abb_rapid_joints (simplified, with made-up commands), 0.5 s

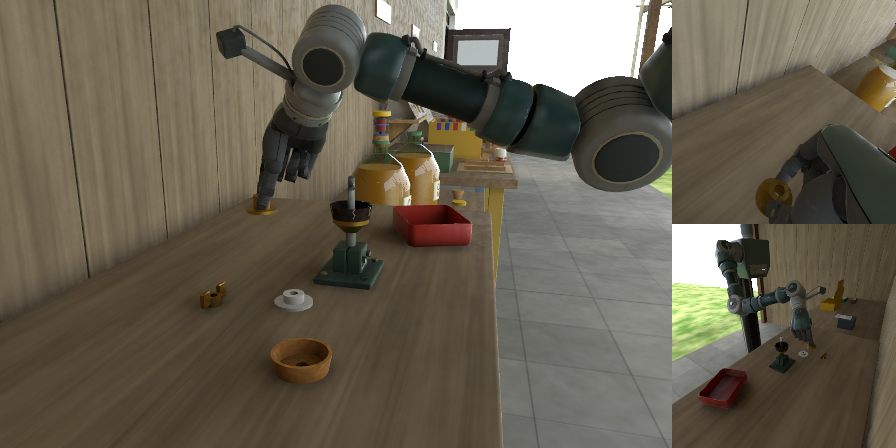R joints 38 13 -30 81 -5 -85 83, 682 -141 121, 25 18 -95, 59 -81 1, 7, tips 15 32 124, 17 62 125, 7 45 62, -10 43 56, -22 42 51. Torso joints 827. Camera 275 410 269, 46 -85 -26, -88 -48 1
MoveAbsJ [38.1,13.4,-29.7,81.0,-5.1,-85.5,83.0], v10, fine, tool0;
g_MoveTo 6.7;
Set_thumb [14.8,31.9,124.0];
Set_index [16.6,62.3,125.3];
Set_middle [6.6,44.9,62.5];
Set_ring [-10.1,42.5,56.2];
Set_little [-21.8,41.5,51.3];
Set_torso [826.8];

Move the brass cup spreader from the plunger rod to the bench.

MoveAbsJ [36.5,10.5,-32.9,66.2,-7.8,-69.5,87.4], v200, fine, tool0;
g_MoveTo 0.0;
Set_thumb [16.8,47.1,119.1];
Set_index [18.4,46.5,120.0];
Set_middle [6.5,44.9,62.4];
Set_ring [-10.2,42.6,56.1];
Set_little [-21.3,41.3,51.5];
